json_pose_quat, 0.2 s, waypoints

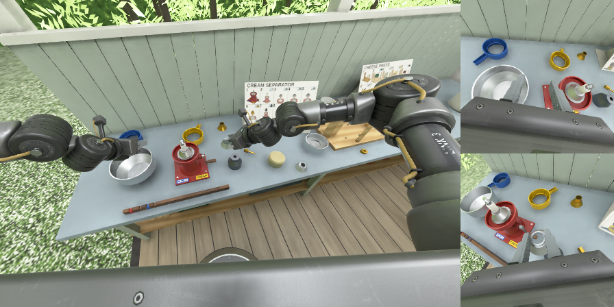R 584 -16 973, 50 58 -64, 76 -65 0, 28. L 545 342 1009, 77 -3 -64, -4 -100 0, 50. Base. Camera 126 -3 1449, 62 -3 -78, -4 -100 0
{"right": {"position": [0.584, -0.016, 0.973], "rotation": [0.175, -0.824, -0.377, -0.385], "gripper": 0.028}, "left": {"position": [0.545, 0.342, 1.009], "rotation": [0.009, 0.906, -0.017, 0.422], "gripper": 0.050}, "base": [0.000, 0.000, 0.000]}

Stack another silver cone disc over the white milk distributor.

{"right": {"position": [0.562, 0.081, 1.011], "rotation": [0.190, -0.809, -0.408, -0.378], "gripper": 0.000}, "left": {"position": [0.545, 0.341, 1.009], "rotation": [0.012, 0.906, -0.025, 0.422]}, "base": [0.000, 0.000, -0.001]}
